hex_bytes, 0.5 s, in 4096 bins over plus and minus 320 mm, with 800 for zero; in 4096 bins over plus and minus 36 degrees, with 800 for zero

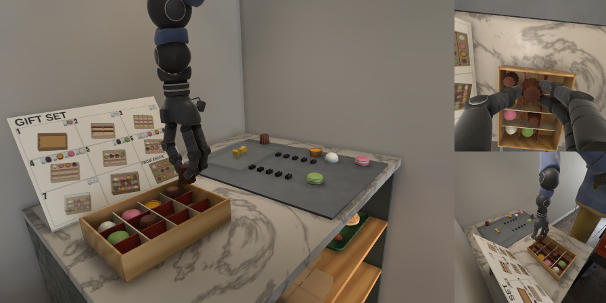R -120 245 658, 0 100 0, 74 1 -67, 28, tips 0 -25 176, 15 25 178, -15 26 178. Base. Camera 1225, -2 30 95, 100 6 0

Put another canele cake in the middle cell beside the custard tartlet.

66D83C85C808803882E8B800800800800800800800800800800800800
